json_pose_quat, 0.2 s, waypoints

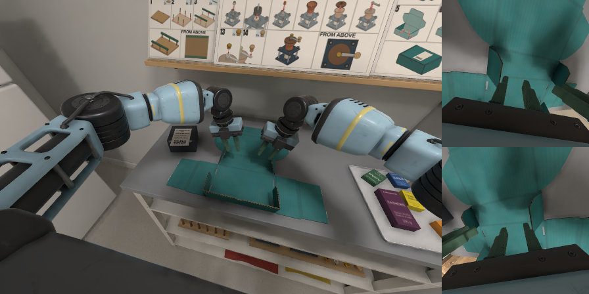R 606 -45 92, 1 28 -96, -1 -96 -28, 34. L 612 81 89, -1 -28 -96, -1 -96 28, 30. Base. Head 14 44. Camera 169 20 517, 70 17 -69, 24 -97 0
{"right": {"position": [0.606, -0.045, 0.092], "rotation": [0.141, -0.990, 0.004, -0.002], "gripper": 0.034}, "left": {"position": [0.612, 0.081, 0.089], "rotation": [0.142, 0.990, -0.003, -0.004], "gripper": 0.030}, "base": [0.000, 0.000, 0.000], "head": [0.242, 0.761]}

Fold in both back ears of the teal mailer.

{"right": {"position": [0.597, -0.077, 0.118], "rotation": [0.060, -0.998, 0.004, 0.000]}, "left": {"position": [0.620, 0.111, 0.103], "rotation": [0.064, 0.998, -0.006, -0.011], "gripper": 0.036}, "head": [0.239, 0.761]}
